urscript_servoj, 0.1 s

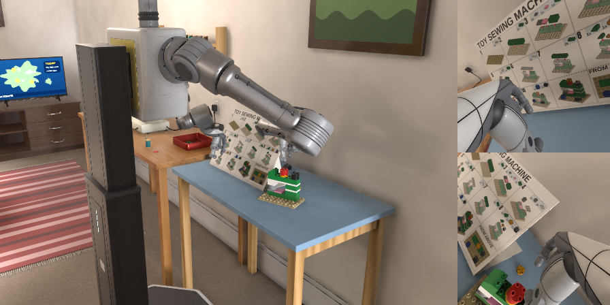R joints 35 55 -68 126 20 -60 59, 530 -151 163, 0 2 -100, 89 45 1, 27, tips 15 21 121, 17 80 123, 7 48 73, -12 45 65. L joints 51 44 -107 134 12 -105 142, 411 158 113, 0 0 -100, -87 -50 0, 29, tips 15 -19 122, 17 -81 123, 7 -47 80, -11 -44 71. Torso joints 817. Base. Camera -512 -1299 687, 53 79 -31, 83 -56 -1
servoj([0.6043, 0.9564, -1.1795, 2.1913, 0.3442, -1.0504, 1.0294]) # right
rq_move(188) # right
set_thumb([0.015, 0.021, 0.121]) # right
set_index([0.017, 0.080, 0.123]) # right
set_middle([0.007, 0.048, 0.073]) # right
set_ring([-0.012, 0.045, 0.065]) # right
servoj([0.8891, 0.7680, -1.8682, 2.3366, 0.2138, -1.8404, 2.4864]) # left
rq_move(185) # left
set_thumb([0.015, -0.019, 0.122]) # left
set_index([0.017, -0.081, 0.123]) # left
set_middle([0.007, -0.047, 0.080]) # left
set_ring([-0.011, -0.044, 0.071]) # left
set_torso([0.817])
set_base([0.000, 0.000, 0.0000])

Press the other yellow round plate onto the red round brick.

servoj([0.7056, 0.9441, -1.1812, 2.1048, 0.5022, -0.9590, 0.9123]) # right
rq_move(185) # right
set_thumb([0.015, 0.020, 0.122]) # right
set_index([0.017, 0.081, 0.123]) # right
set_middle([0.007, 0.048, 0.079]) # right
set_ring([-0.011, 0.044, 0.070]) # right
rq_move(186) # left
set_index([0.017, -0.082, 0.123]) # left
set_base([0.000, 0.000, -0.0001])
